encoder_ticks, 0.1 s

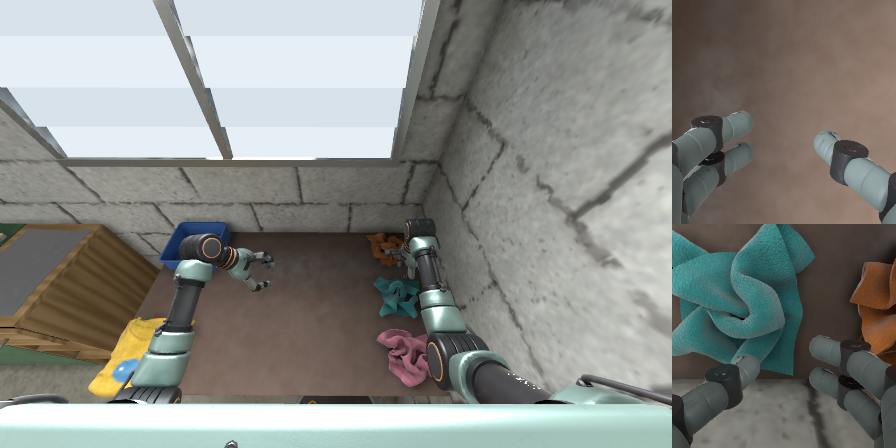R joints 19 0 78 -4 -96 -4, 524 -249 127, 1 -6 -100, 100 6 1, 32, tips 0 -25 145, 12 25 147, -12 25 147. L joints 3 18 106 42 -94 9, 466 219 204, 17 -42 -89, -98 -4 -17, 40, tips 0 29 146, 12 -28 147, -12 -28 147. Torso joints 941. Base. Head 0 50. Camera 131 0 858, 64 0 -77, 0 -100 0
2263,2044,2930,2003,960,2007,32,0,-25,145,12,25,147,-12,25,147,2077,2248,3250,2528,981,2155,40,0,29,146,12,-28,147,-12,-28,147,941,0,0,2048,2049,2618

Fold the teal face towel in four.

2318,2057,2828,1981,980,2037,34,0,-26,146,12,25,147,-12,25,147,2079,2247,3247,2528,981,2154,40,0,29,146,12,-28,147,-12,-28,147,941,0,0,2048,2049,2617
